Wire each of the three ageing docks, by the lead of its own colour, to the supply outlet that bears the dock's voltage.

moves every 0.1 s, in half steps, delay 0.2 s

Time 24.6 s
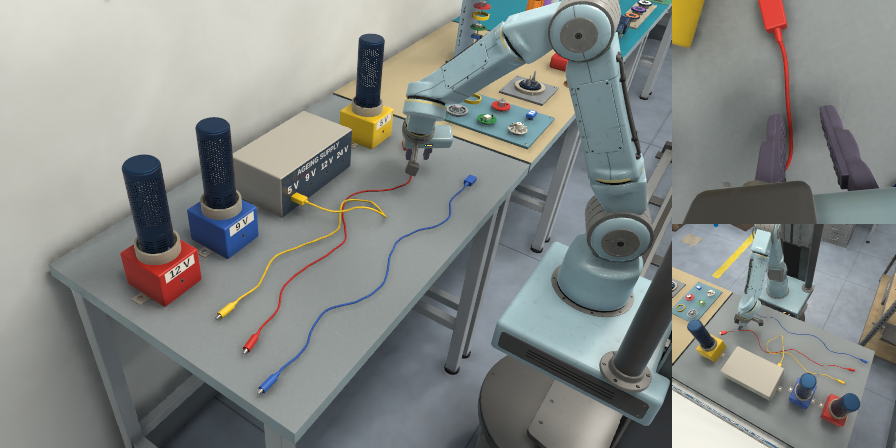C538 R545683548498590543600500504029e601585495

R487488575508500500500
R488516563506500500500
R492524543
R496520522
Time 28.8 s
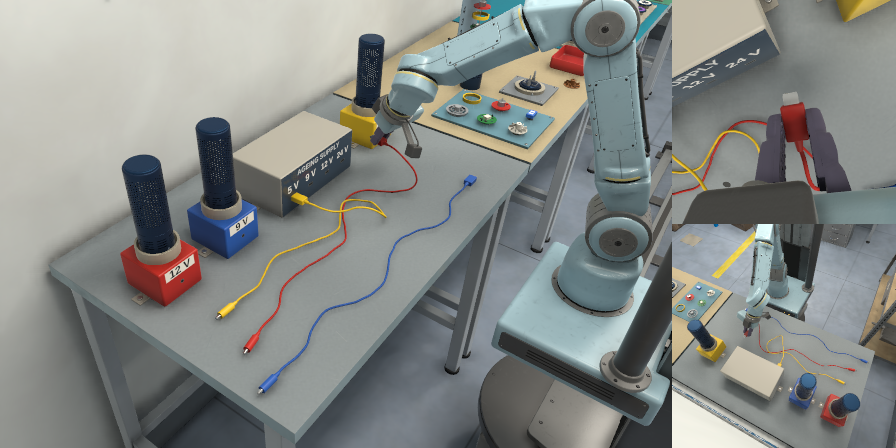C538 R522665532468588535573500568018e608582494

R454524464500482500500
R465518477499490502500
R479512488
R490506497500500500500
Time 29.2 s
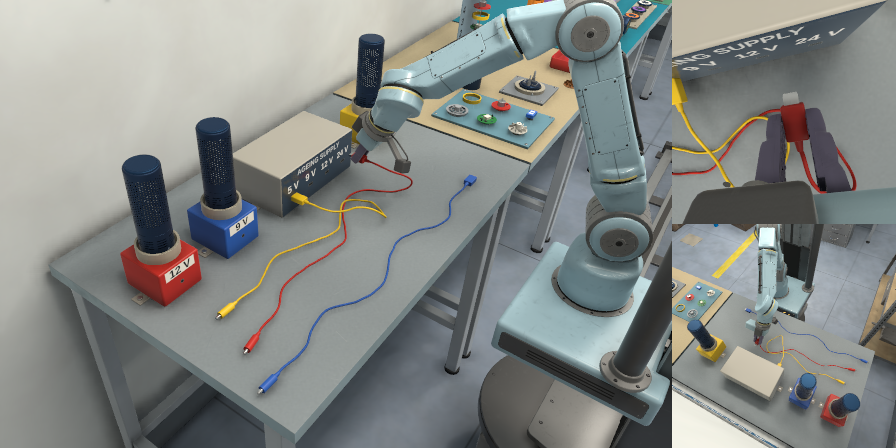C538 R511670522463588528559500580018e601585494

hold
hold
hold
hold
hold
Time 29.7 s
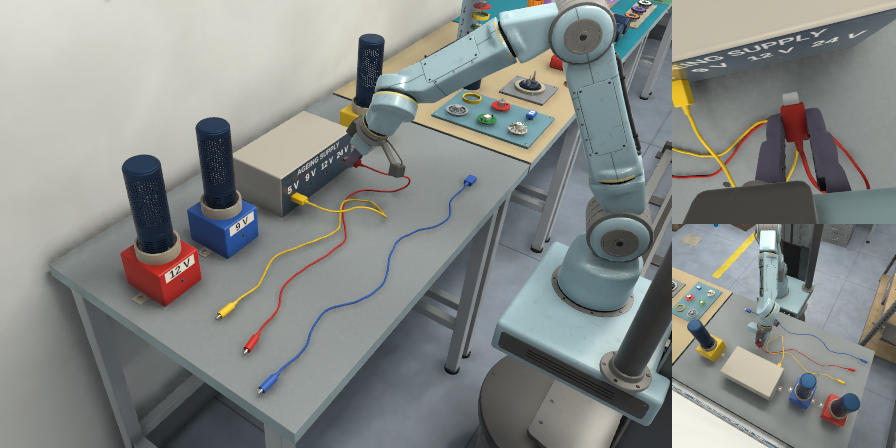C538 R509671521462588528559500581018e599586494

R498508499
R494520498
R488534497
R482542497
R479540500
R479528507
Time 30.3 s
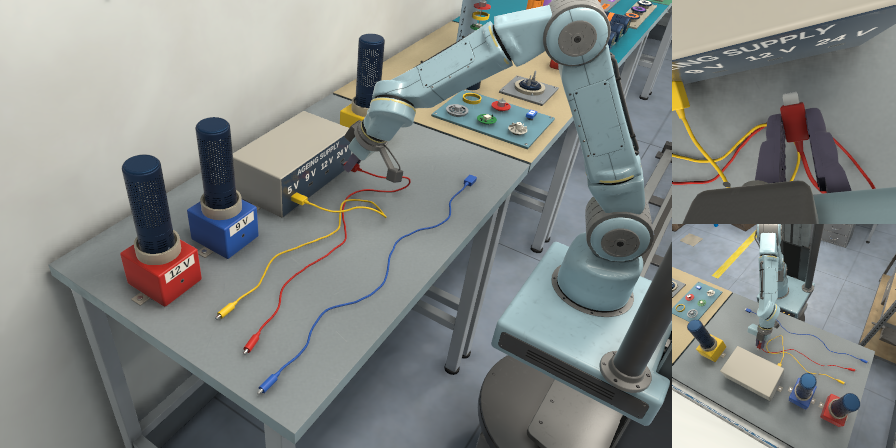C538 R508675521462588528559500581018e596587494

R478514510
R478506512500498500500
R482500513
R487500511
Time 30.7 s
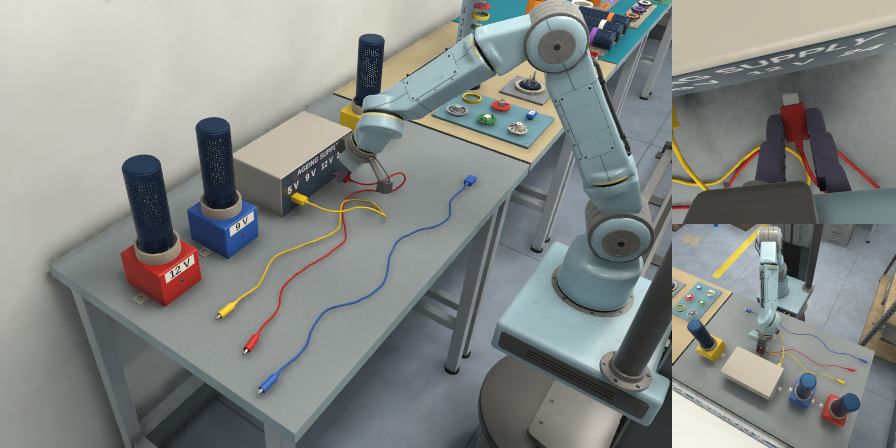C538 R503681522462588528559500581018e589591495

R489500509
R490500507
R489498509
R486498513
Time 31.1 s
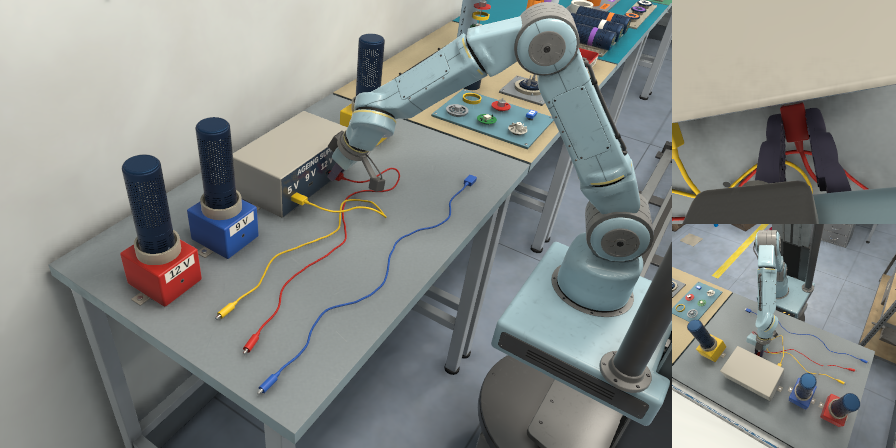C538 R500682524462588527558500581018e587593497

R483500516
R481500517
hold
hold
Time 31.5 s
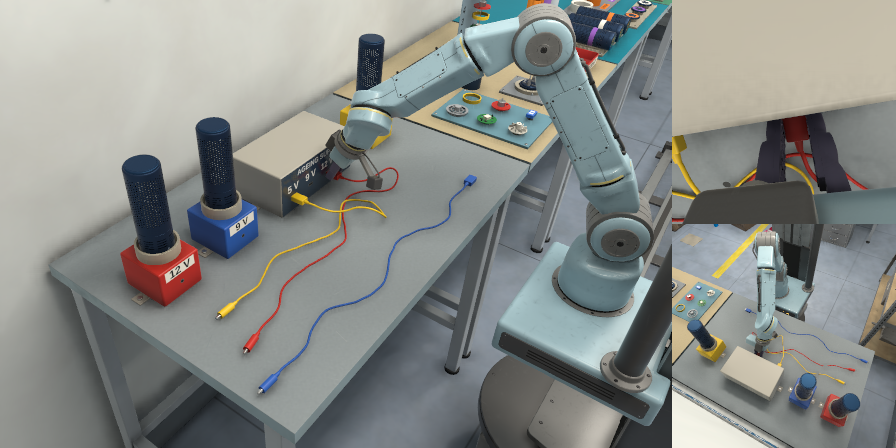C538 R499682524464589527559500581018e586594498

R493500509
R497500503
R499500502
R502498501501500502500
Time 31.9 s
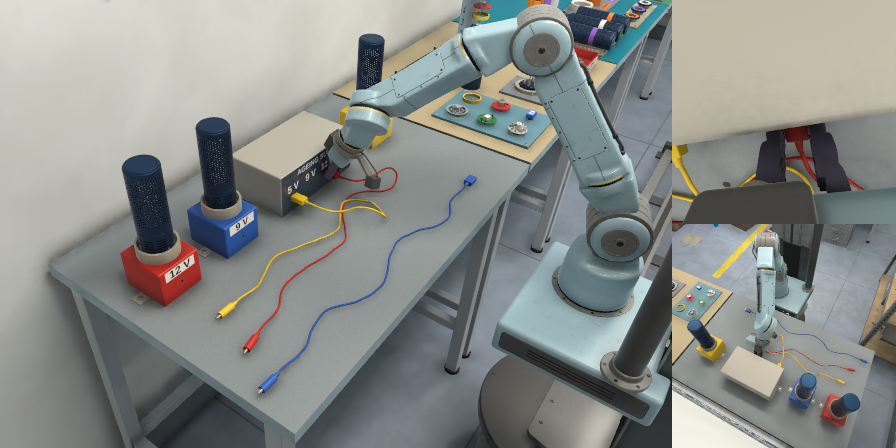C538 R498682525463589527559500581018e585594499

hold
hold
R502498499500500500513
hold
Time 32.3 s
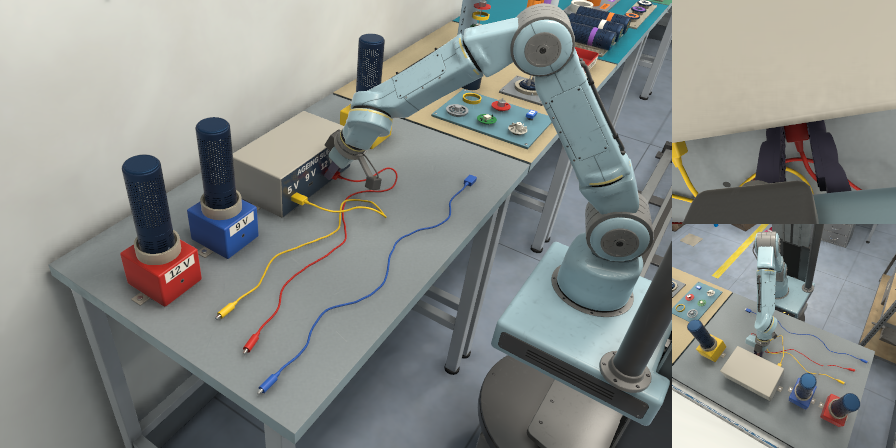C538 R498682525462588527558500581018e586593498

hold
hold
hold
R500500500
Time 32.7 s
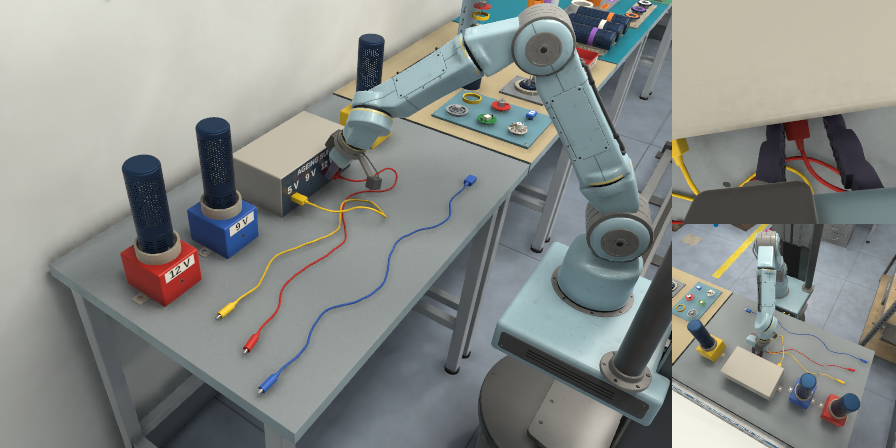C538 R498682525462588527558500581031e586593498

R499500498
R502492494
R504478493
R510458488
R512442480500498500492
R506434464500490500500
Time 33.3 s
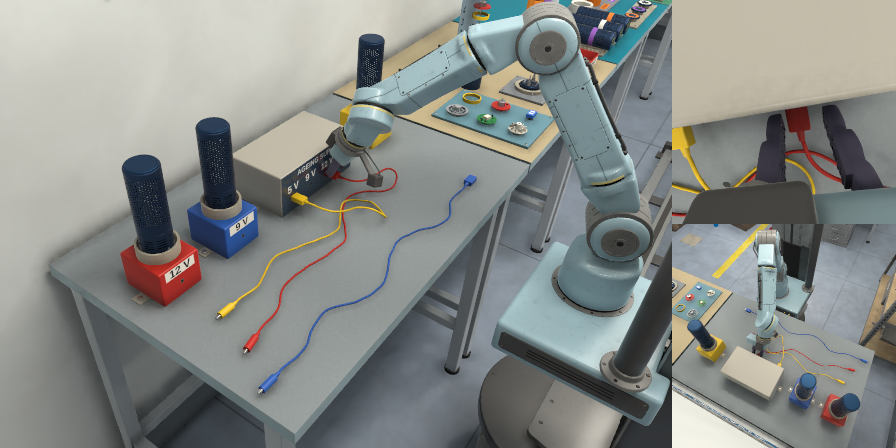C538 R499678524462588527558500581031e587592497

R496438449500480500500
R485450437500470500500
R477466435499466502500
R467480432499464502500
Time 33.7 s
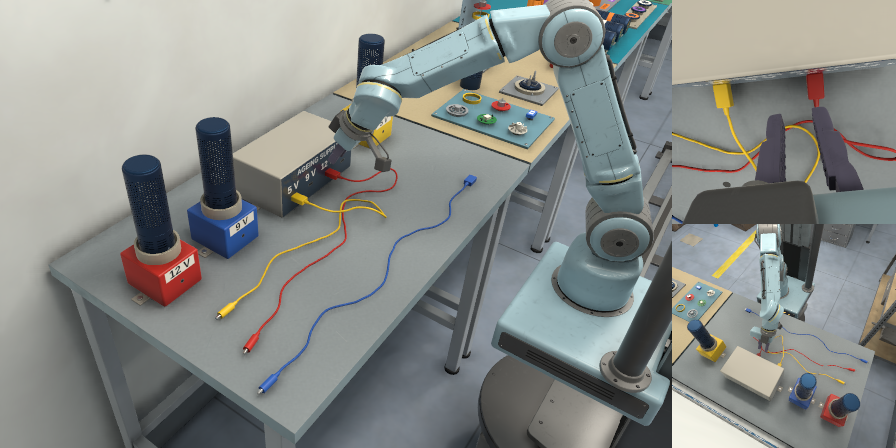C538 R500665514459588523549500587023e595588495

R465488427499462502500
R462498429499462502500e478514512
R462500429500462500500e471518515
R461500433500464500500
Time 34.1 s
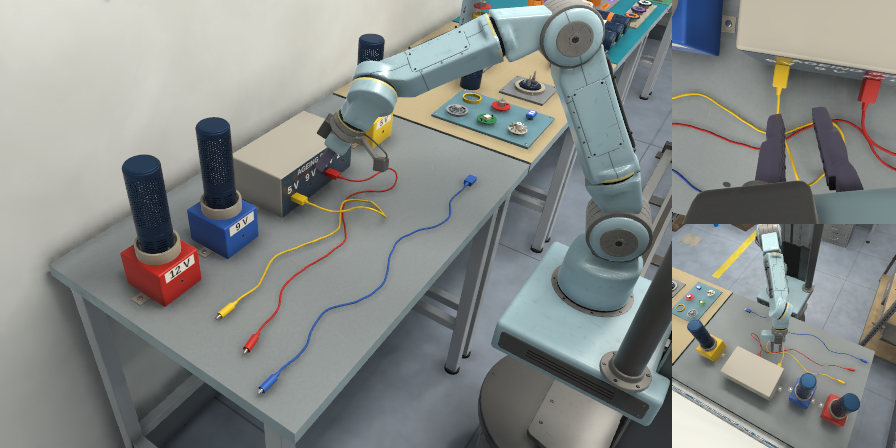C538 R493661499453588511523500597023e594588495

R460500428499464502500
R463500431499464502500
R462500429499462502500
R462500429498462501500
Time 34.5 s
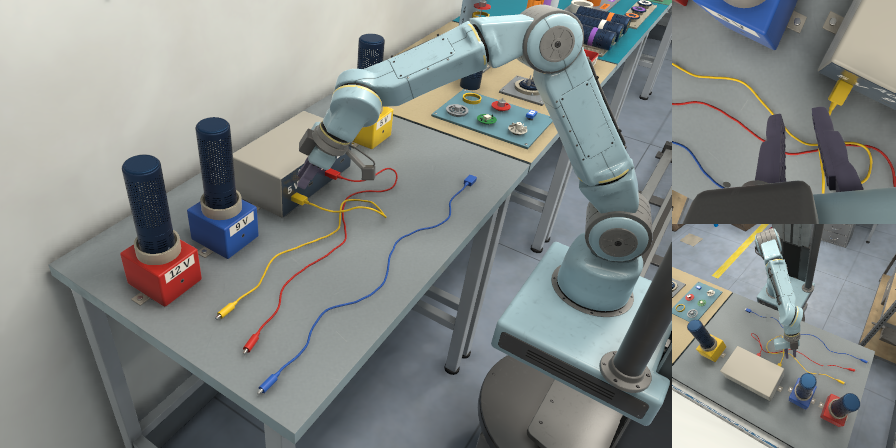C538 R484661484452588498495500600023e587592497

R464500429498464501500
R463500431499464502500
R463502431499464502500
R464508429499462502500
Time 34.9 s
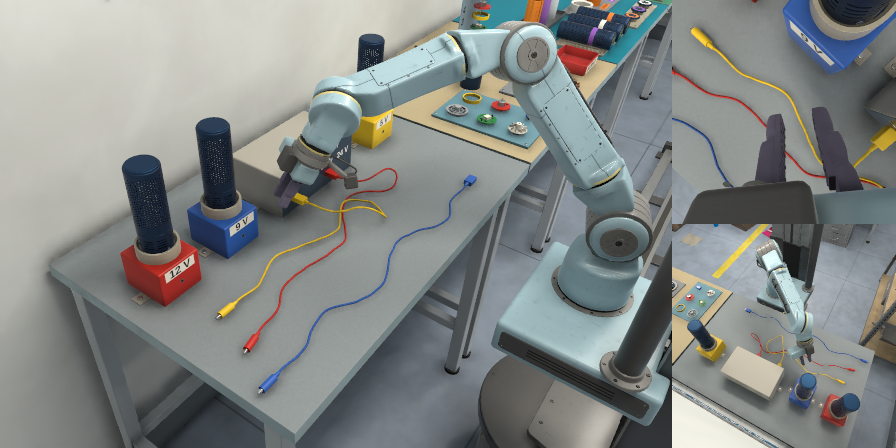C538 R476661468454587483468501595023e578599498

R465512432499464502500
R465518432500464500500
R467526432500464500500
R471536435499464502500
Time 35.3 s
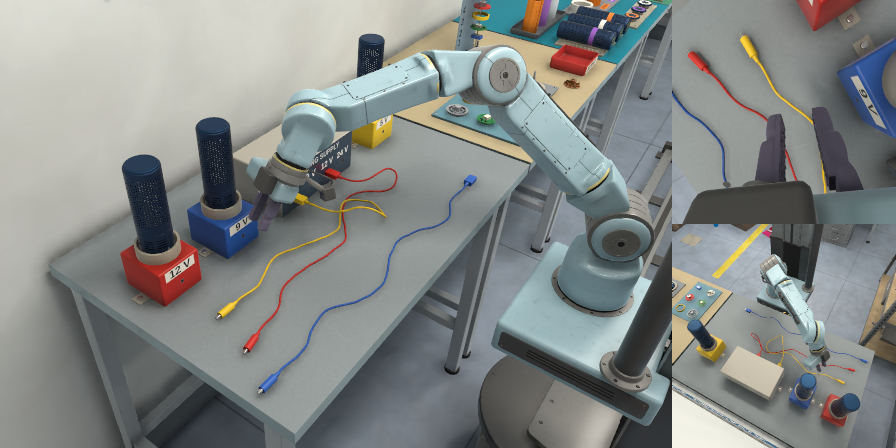C538 R468662453460587471442500582023e567609496

R472544438499466502500
R476550447499474502500
R481550457499484502500
R487540473
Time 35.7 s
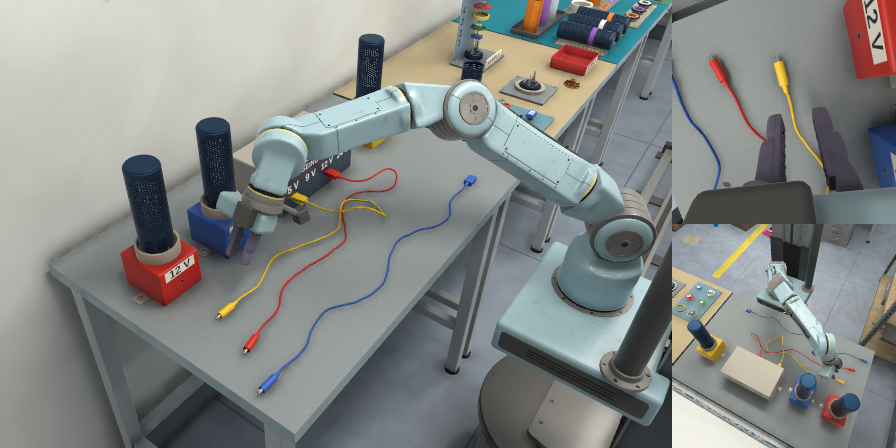C538 R462669441467587462425500566023e555623489

R492524483
R498510493500500500500
hold
hold
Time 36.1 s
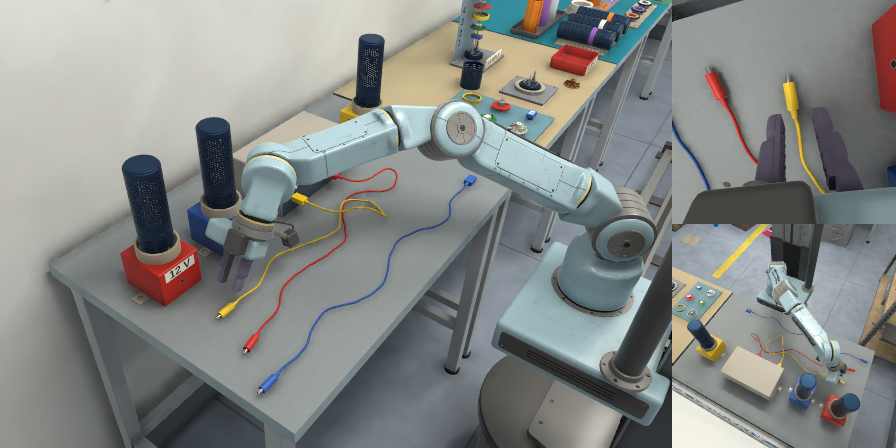C538 R459678434470586460420500560023e550630485

hold
R497506495
R493512488
R490522483498502499500
R490530485
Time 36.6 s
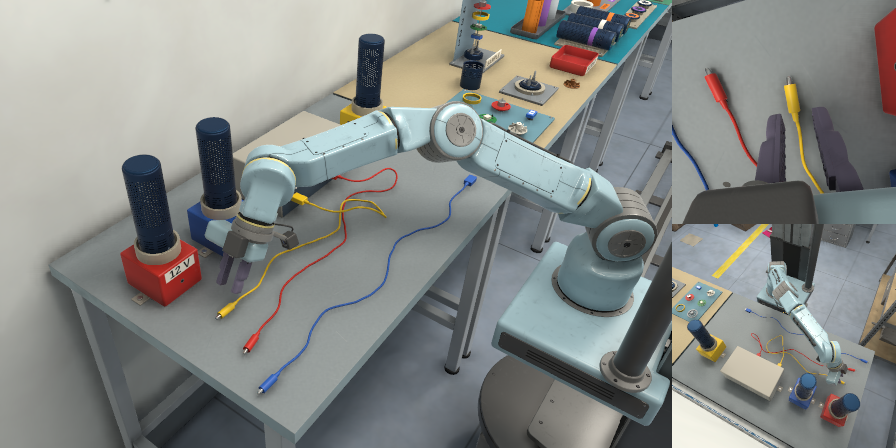C538 R458679433470587460420500560023e550631484

R493532488
R496532493
R499526498
R500520500500500500477
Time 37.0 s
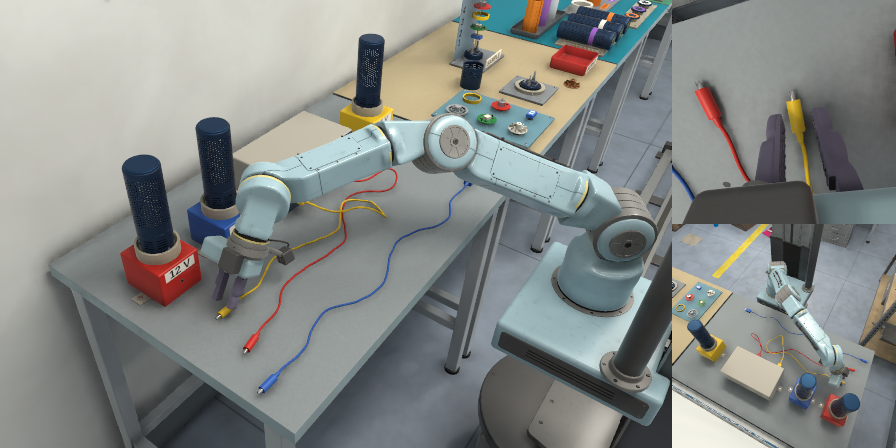C538 R457685430470586460420500561023e548635482

R499510502
R497504503
R497500503
R497500503
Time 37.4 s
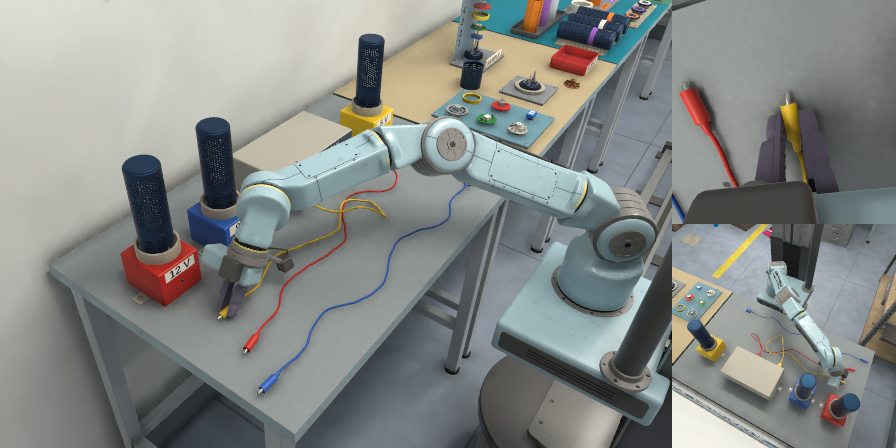C538 R456689430469586460420500561012e547637482

R498500501
hold
hold
R501490502
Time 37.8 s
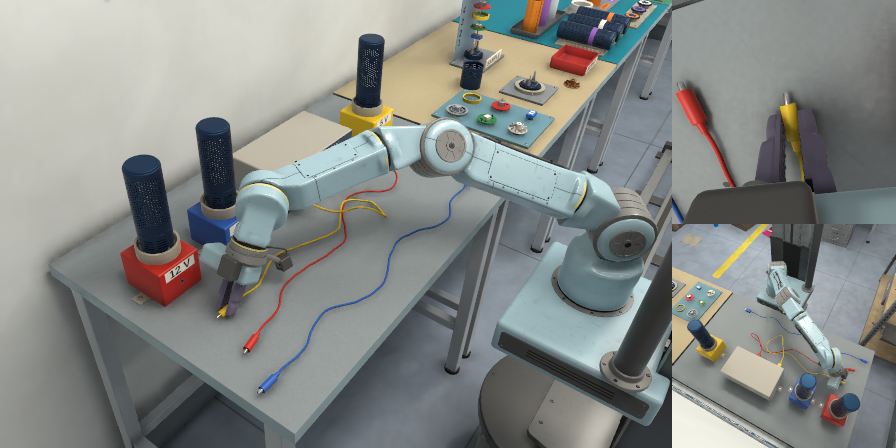C538 R456689430470586460420500561011e547638482

R503478505
R505458510500502500500
R510440515
R516426523500506500500
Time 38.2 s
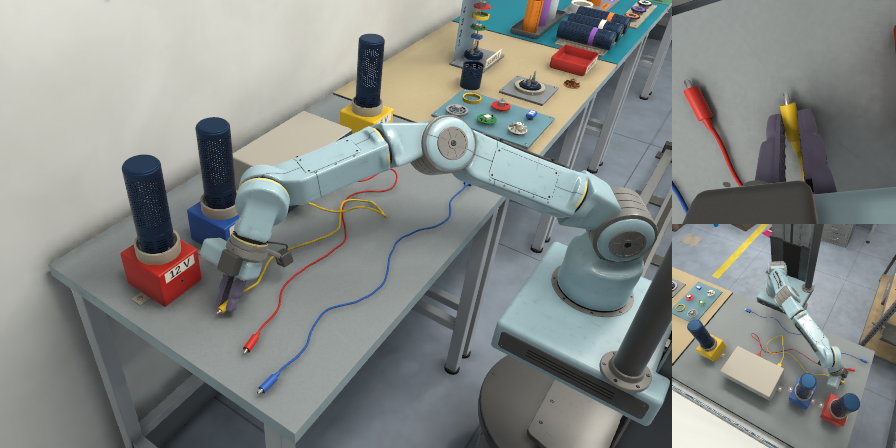C538 R456686431469586460421500561011e547636482

R522426531500510500500
R527430543500516500500e538440536
R535442554501522498500
R542454566501526498500
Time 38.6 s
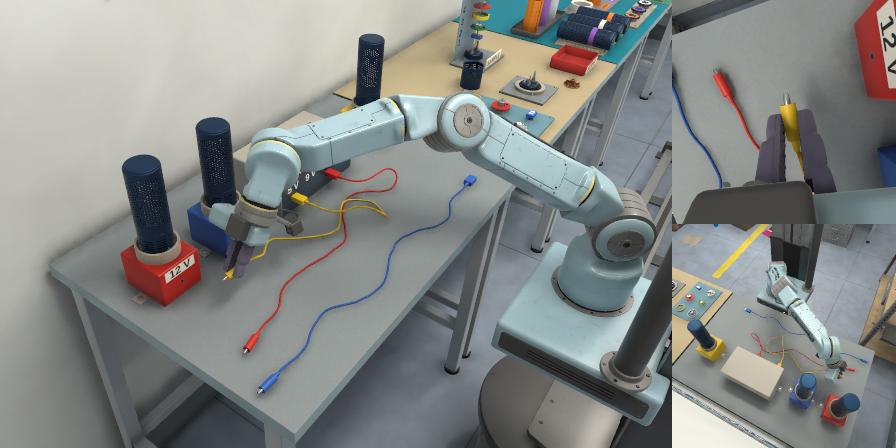C538 R460670437467586462424500565011e552626485

R548468572500526500500
R554482582500528500500
R561492586501530498500
R560498588501532498500
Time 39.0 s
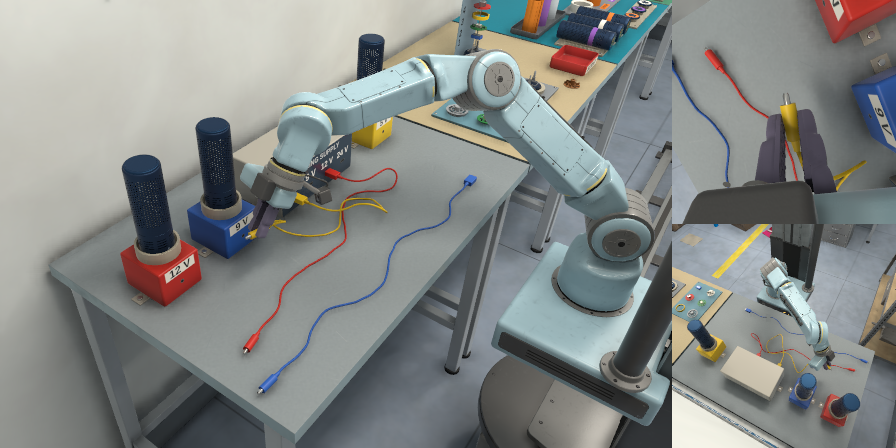C538 R470661452460586469439500579011e565611495

R560500588500532500500
R560500588500530500500
R562500590501530498500
R560502590501532498500
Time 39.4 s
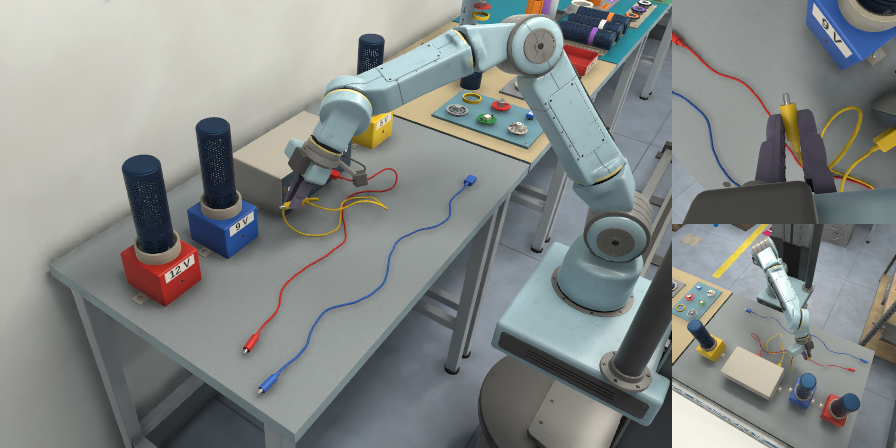C538 R483661471454586479460501592011e581597502

R560500588502532499500
R561500586502530499500
R562500590500532500500
R560500590500532500500
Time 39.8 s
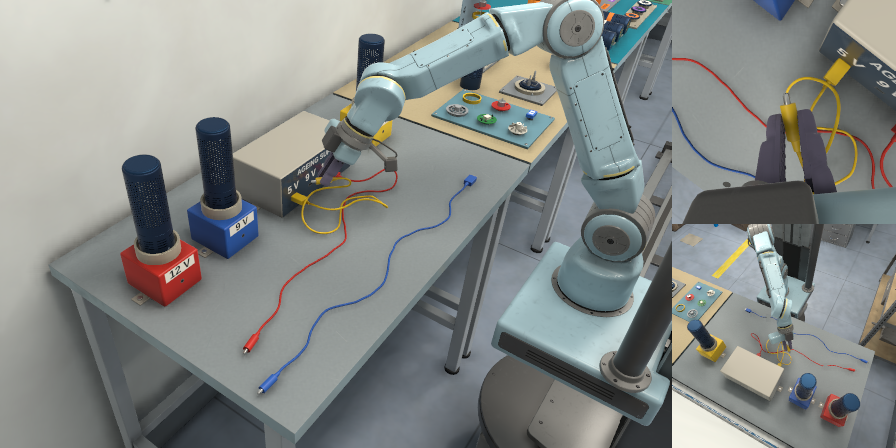C538 R497661491451587491483500599011e597589503

R562500588501530498500
R563500587501530498500
R560500588500532500500
R562500588500532500500
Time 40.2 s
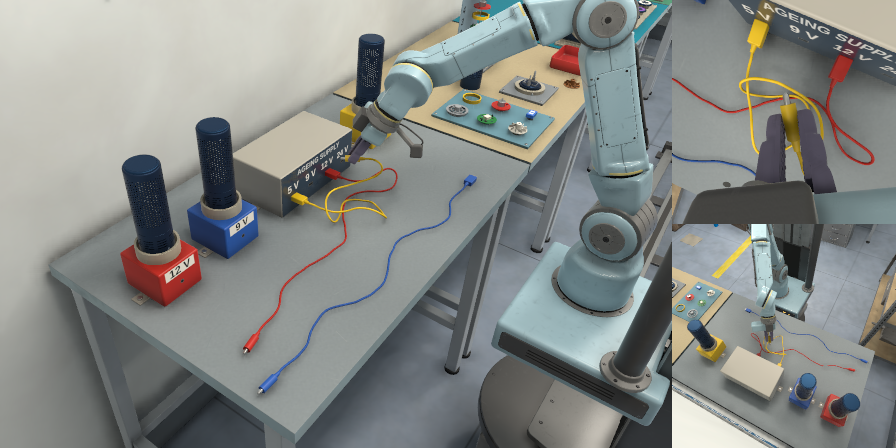C538 R511661510450587503506501600011e609583502

R562502588501530498500
R562500588501530498500
R562500588500532500500
R558504587500532500500
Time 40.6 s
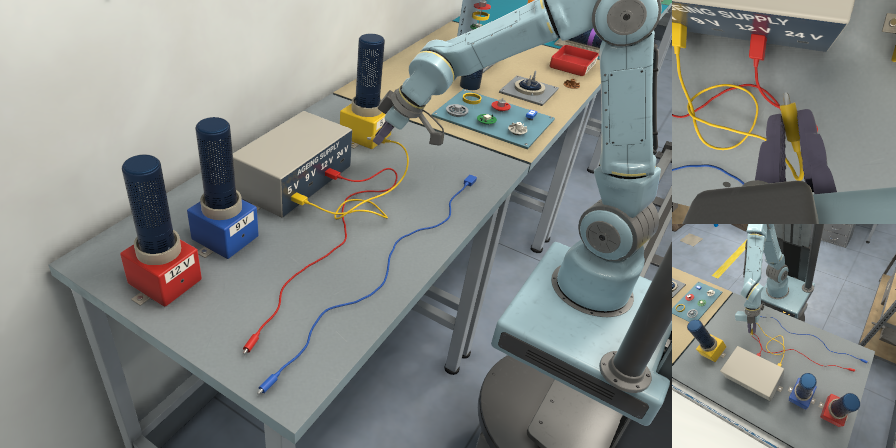C538 R525661530453587515530500595011e618580500

R556512589501530498500
R550520587501526498500
R541528582500522500500
R525536572500514500500e492510543
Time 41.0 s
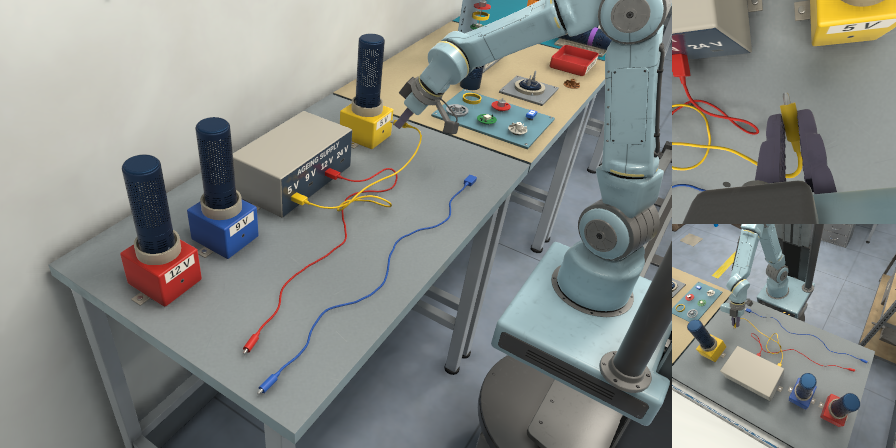C538 R538663549457587525551500586011e622580500

R515540558
R506530539502502501500
R500520521
R500510508
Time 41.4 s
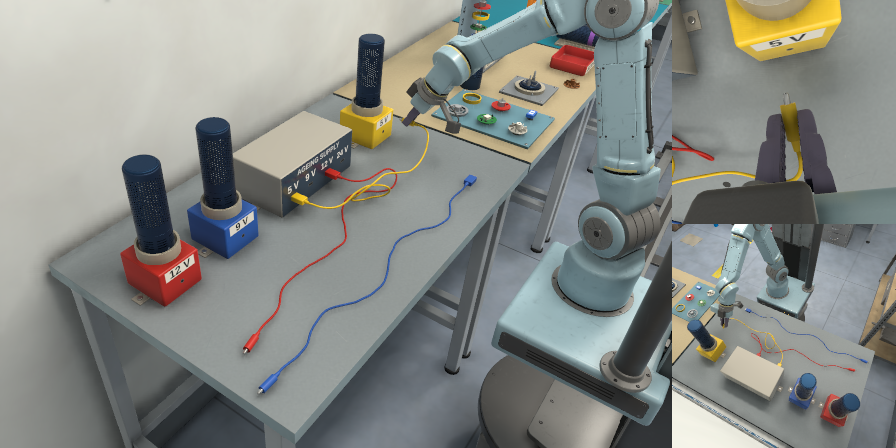C538 R543669563460587528558501581011e620582509

hold
hold
hold
hold
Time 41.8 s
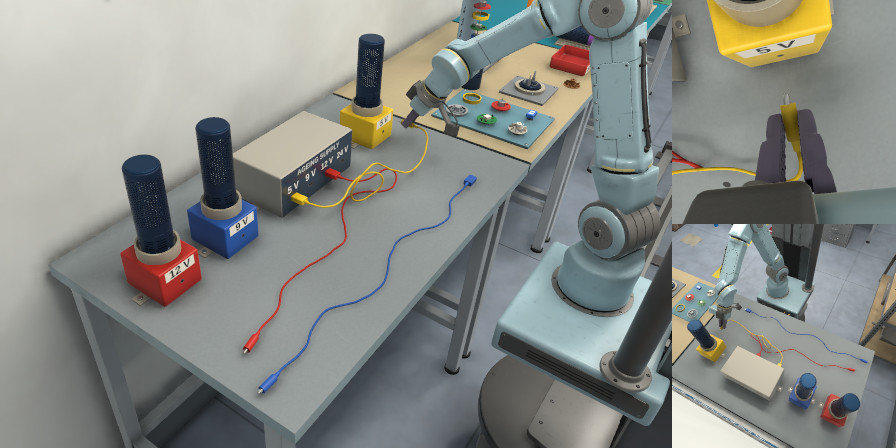C538 R543672566460587529559500581011e619583511

hold
hold
hold
hold
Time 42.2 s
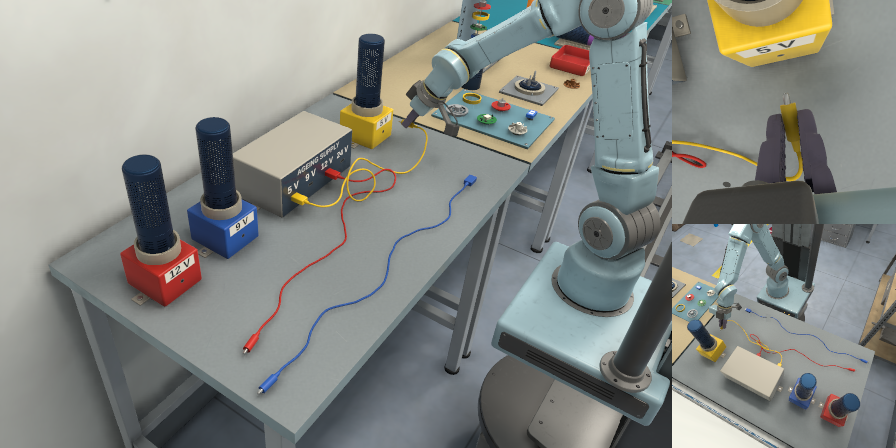C538 R543672566460587529559500581011e619583511

hold
R498508501
R493518504
R488534507500502500500
R485542508
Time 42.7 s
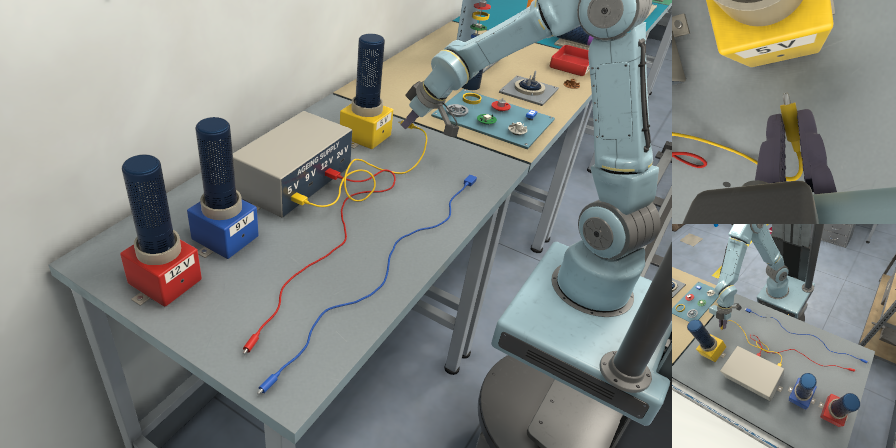C538 R543673566460587529559500581011e619583512

R485538510500502500500
R482526512
R480514513
R479508515
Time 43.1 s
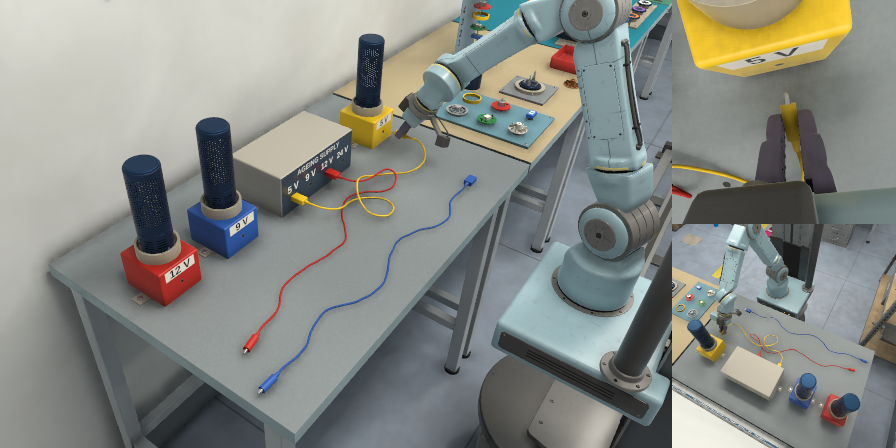C538 R539681568460587530560500580011e613586516

R482500513
R487500511
R489500509
R490500507
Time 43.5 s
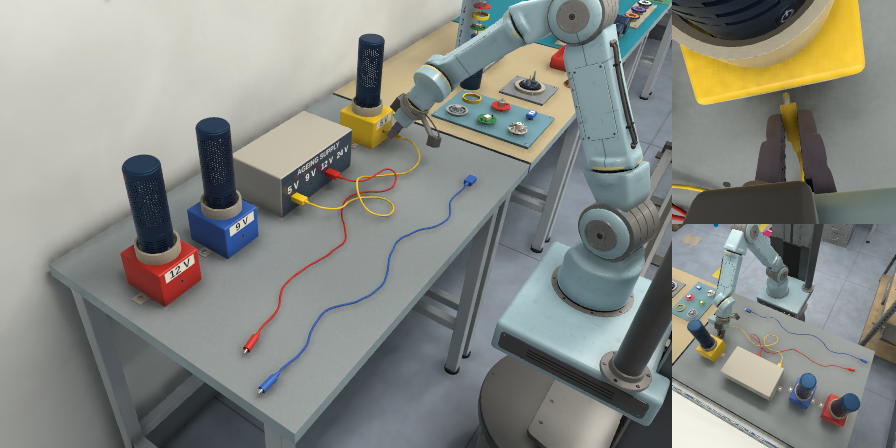C538 R535683571460587530560500580011e609588519

R485500510
R484500512
R484500512
R486500513
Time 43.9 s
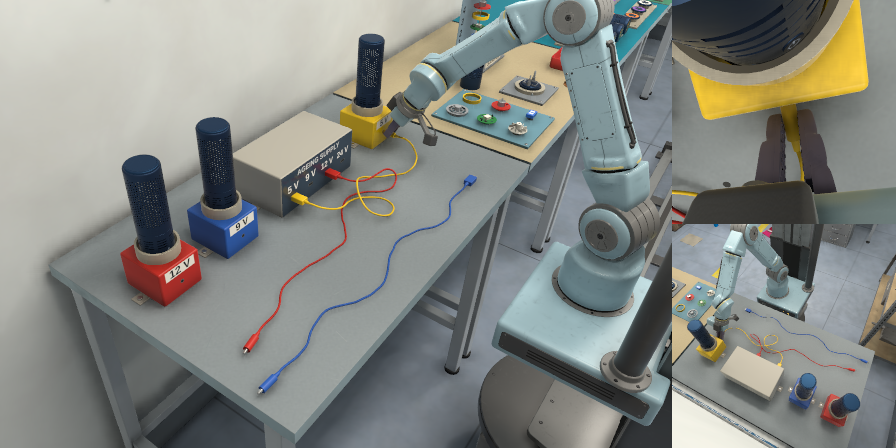C538 R533683572461587529560500580011e608589520

hold
hold
R491500508503500503500
R496500505
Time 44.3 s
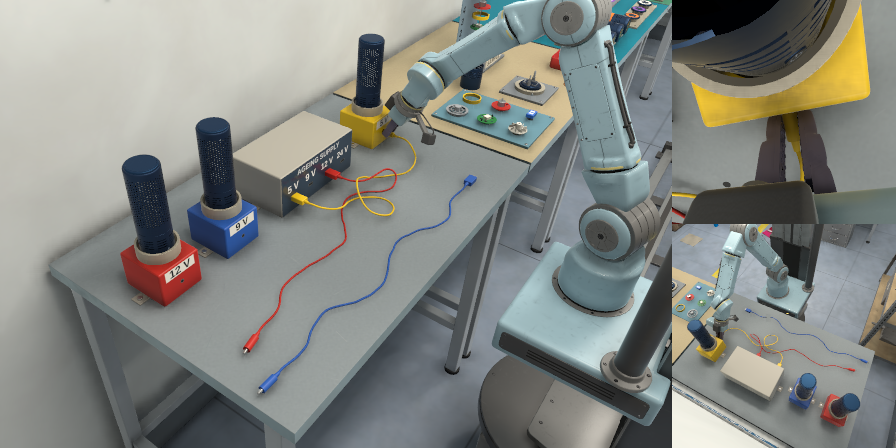C538 R533683573462588529560500580011e607590521

R499500502
R502500501
hold
hold
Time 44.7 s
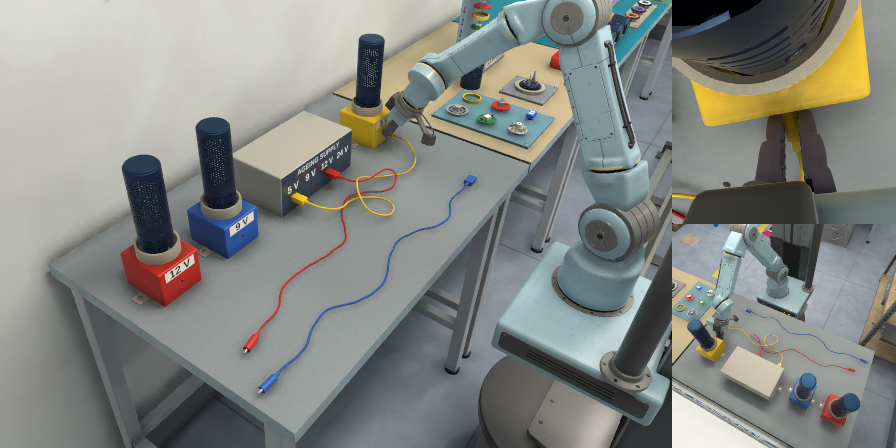C538 R533683573461587529560500580011e607590520

R502498501500500500513
hold
hold
R502500501
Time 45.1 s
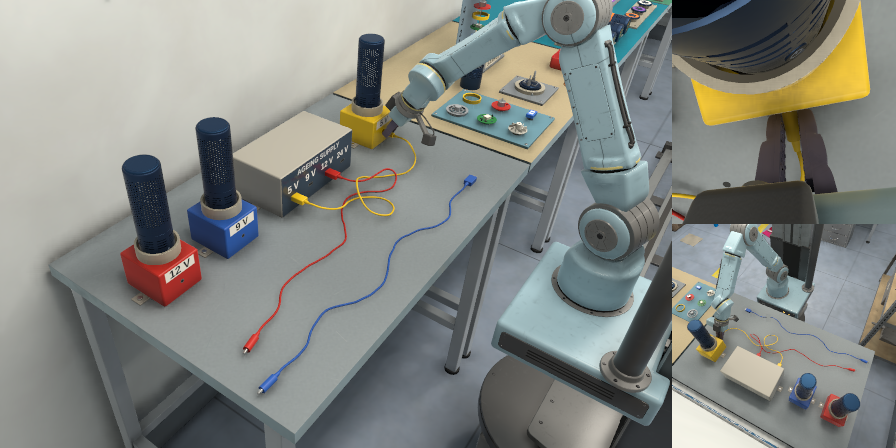C538 R533683573460587529560500580012e607590520

hold
R501500498
R502496494
R504486493
R512472489
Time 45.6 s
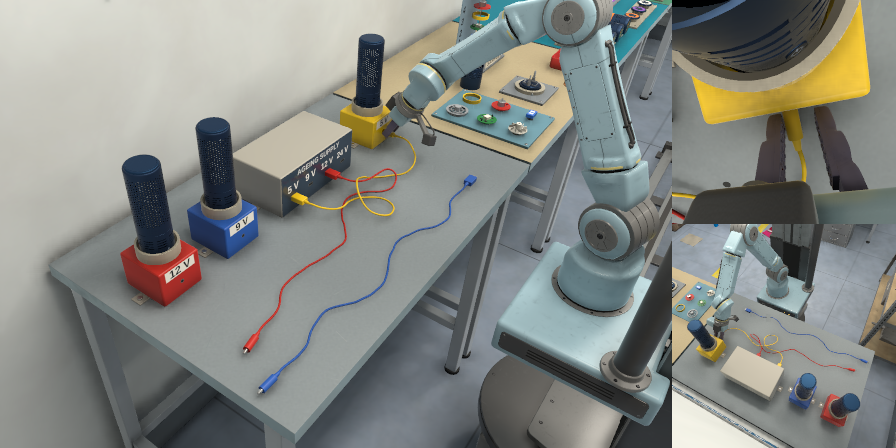C538 R533683572460587530560500580025e607590520

R522456481500502500500
R527452477500512500504
R530460475500524500500
R530472473500532500500
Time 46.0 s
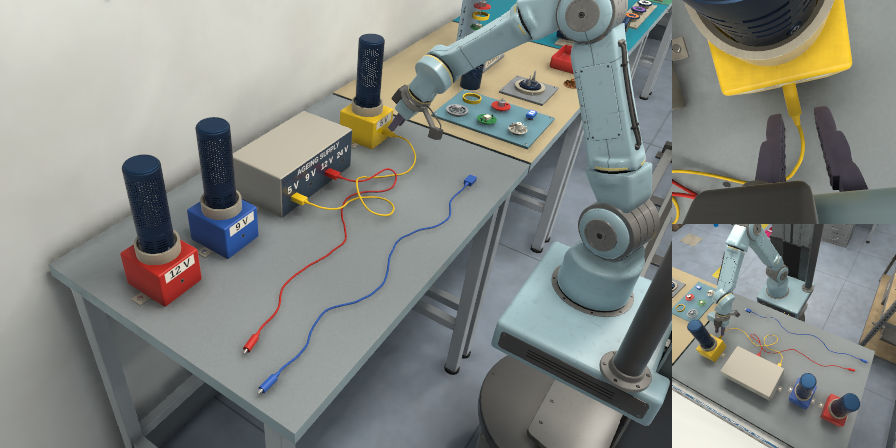C538 R536675569461587530562500579025e611586516

R530480475500536500500
R527486477498538499500
R527490477499538498500
R528492475501538498500
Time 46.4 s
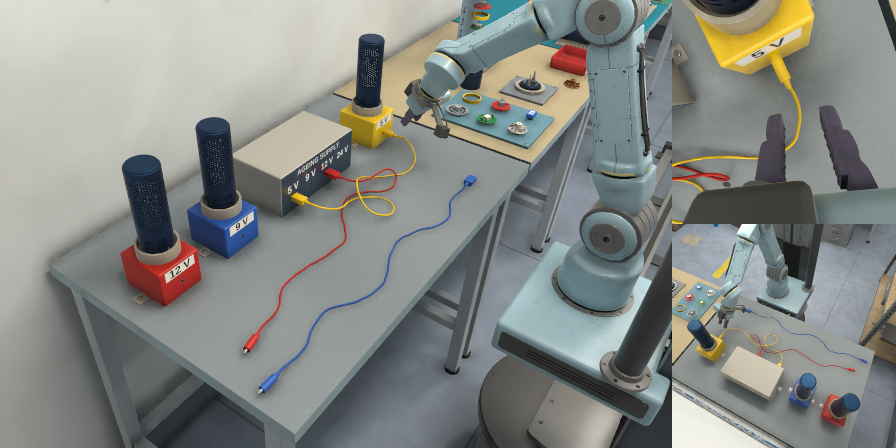C538 R542670564468587538577500564029e614582504

R529494473500538500500
R531498471500538500500
R529500473500538500500
R529500471498538499500
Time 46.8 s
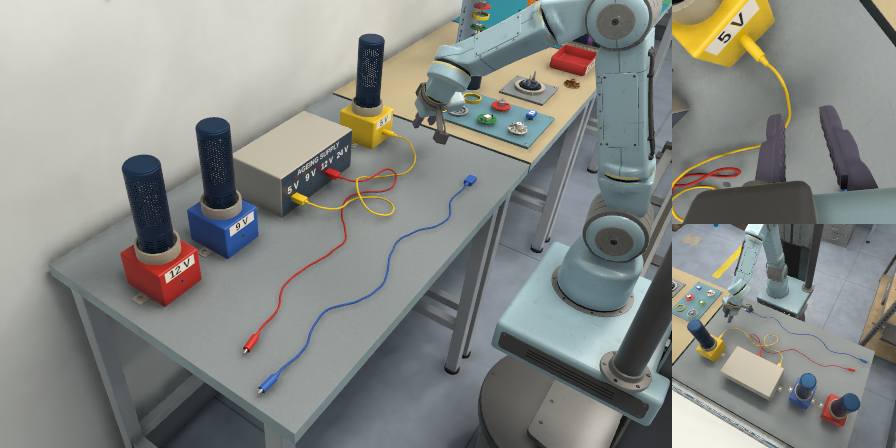C538 R549668558482587546593501536029e616580496

R529502471498538499500
R529504473501538498500
R527504472501536498500
R529504471500536500500
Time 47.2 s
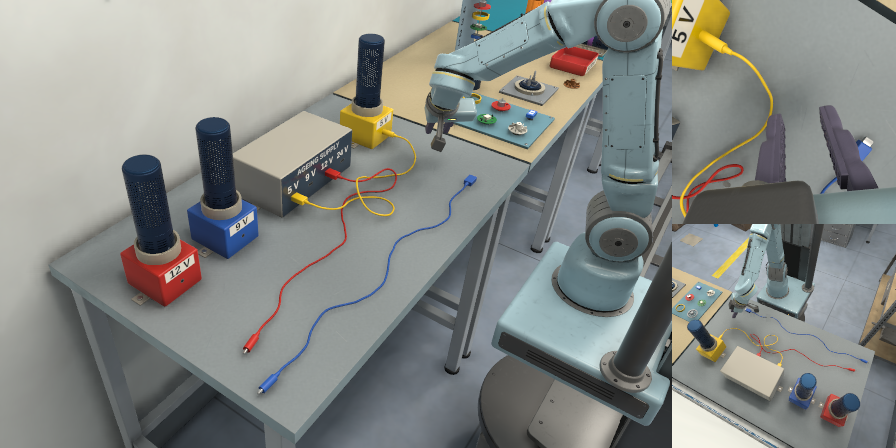C538 R556668551496587548600501508029e617579492

R529508471500538500500
R529512471498538499500
R529512471498538499500
R529512471500538500500
